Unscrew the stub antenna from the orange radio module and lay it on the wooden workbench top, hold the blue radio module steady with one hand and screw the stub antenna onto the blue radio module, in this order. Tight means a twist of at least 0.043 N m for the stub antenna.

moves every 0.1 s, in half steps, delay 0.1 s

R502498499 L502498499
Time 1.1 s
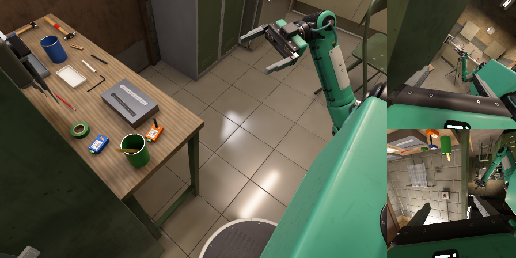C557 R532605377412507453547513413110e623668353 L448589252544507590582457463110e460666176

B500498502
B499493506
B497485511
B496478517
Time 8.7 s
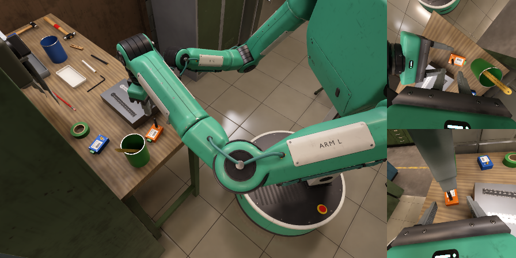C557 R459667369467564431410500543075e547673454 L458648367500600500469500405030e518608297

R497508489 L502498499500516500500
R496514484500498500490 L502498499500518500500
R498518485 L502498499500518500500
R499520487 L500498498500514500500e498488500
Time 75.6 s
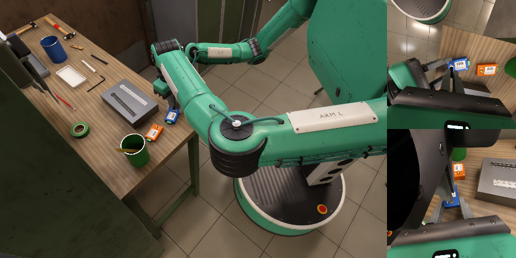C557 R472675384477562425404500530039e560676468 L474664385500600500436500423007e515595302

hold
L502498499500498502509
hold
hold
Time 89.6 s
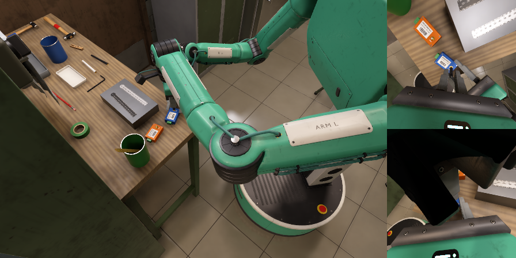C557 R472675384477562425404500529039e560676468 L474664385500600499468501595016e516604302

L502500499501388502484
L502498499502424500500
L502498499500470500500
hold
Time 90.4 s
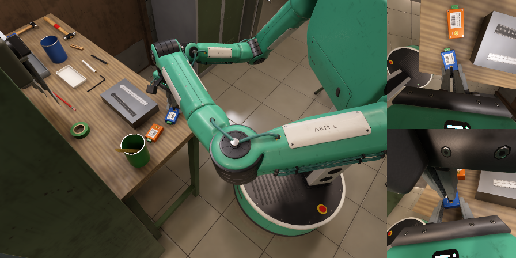C557 R472675384477562425404500529039e560676468 L474664385500600499430501571007e516606302

L502498499500614498500
L502496499500614500500
L502496499498616500500
L500496498498616500500
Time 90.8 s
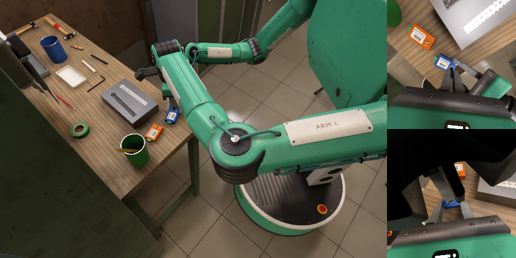C557 R472675384477562425404500529039e560676468 L474664385500600500509500600007e516603301

L500496498499616498500
L500498498499614498500
L502498499500614500500
L502496499500616500500
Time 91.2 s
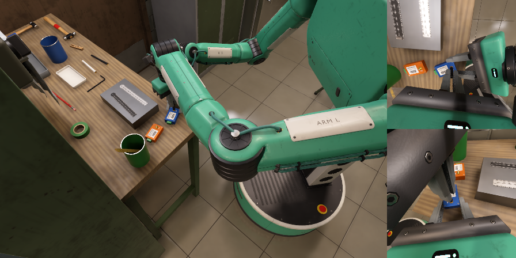C557 R472675384477562425404500530039e560676468 L474664385501600500582500557007e515600302

L500496498498616500500
L500496498498616500500
L502496499498616500500
L502496499498616500500
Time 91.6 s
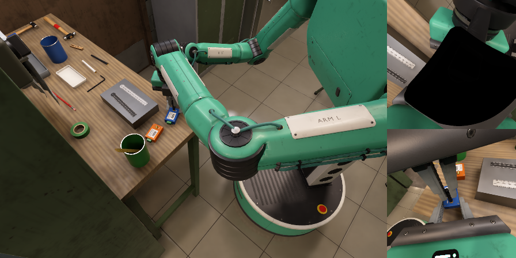C557 R472675384477561425404500530039e560676468 L474665385501600500596499472007e515598302

L500496498500616500500
L500496498500614500500
L500496498500614502500
L502496500498616501500
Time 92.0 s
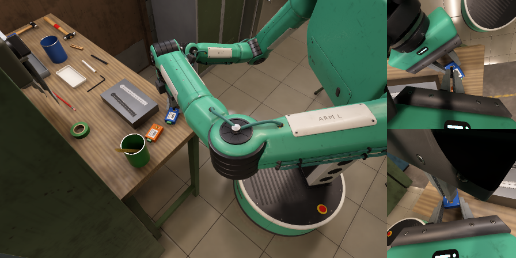C557 R472675384477562425404500530039e560676468 L474665385501600500540500408007e515597302

L502496500498616500500
L502496499500616498500
L502496499500614498500
L502496499498576500500
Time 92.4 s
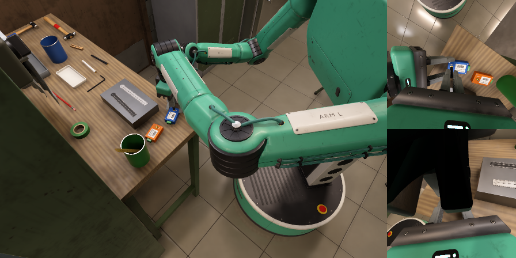C557 R472675384477562425405500530039e560676468 L474665385500600500455500411007e515595302

L502498499498530500500
hold
hold
L502498499500500502523
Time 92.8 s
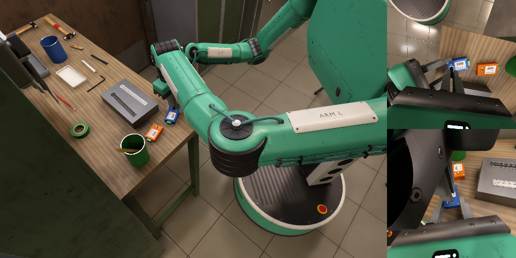C557 R472675384477562425405500530039e560676468 L474665385501600499436500423007e515595302

hold
hold
hold
hold
L500492498
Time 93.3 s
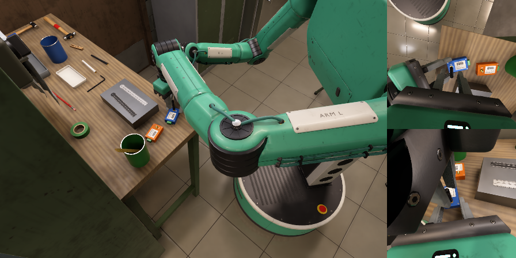C557 R472675384477562425404500530039e560676468 L474664385500600499436499423030e515595302

R502500499500500500514 L502482499
R502500499500500500513 L505468497
L508452494
R500496498502500500500 L516438485
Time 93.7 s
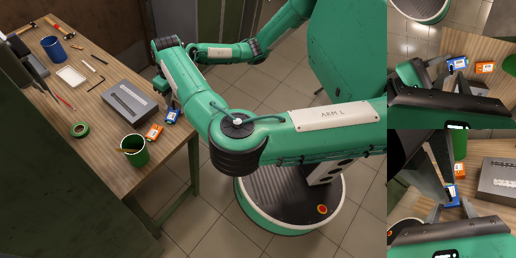C557 R472676384477562425404500529052e560676468 L475660385500600499436499424030e515593302

R500496498504500499500 L529430476
R502498499507500498500 L544428466502500499500
R502498499511500497500 L558432457
R501498496513500497500 L575446449
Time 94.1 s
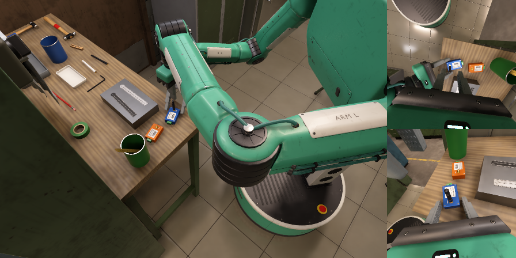C557 R472676384478565427404500530052e559675468 L481645379500600500436500424030e516585294

R501498496516500496500 L583458447
R500500498516500496500 L583468449
R500498498513500497500 L576474453
R500498500511500497500 L558482465
